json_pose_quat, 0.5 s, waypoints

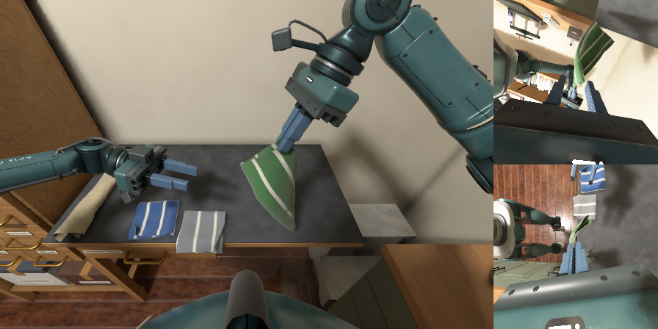R 399 -65 1171, -10 42 -90, 97 22 -1, 3. L 404 123 1080, -19 -98 -12, 98 -17 -12, 38. Base. Head 0 42. Camera 113 0 1379, 74 0 -67, 0 -100 0
{"right": {"position": [0.399, -0.065, 1.171], "rotation": [0.177, -0.609, -0.762, -0.135], "gripper": 0.003}, "left": {"position": [0.404, 0.123, 1.080], "rotation": [0.392, 0.547, 0.509, -0.536], "gripper": 0.038}, "base": [0.000, 0.000, 0.000], "head": [0.001, 0.735]}

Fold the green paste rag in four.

{"right": {"position": [0.400, -0.065, 1.171], "rotation": [0.188, -0.539, -0.812, -0.119], "gripper": 0.004}, "left": {"position": [0.414, 0.095, 1.090], "rotation": [0.337, 0.547, 0.480, -0.598]}, "base": [0.000, 0.001, 0.000]}
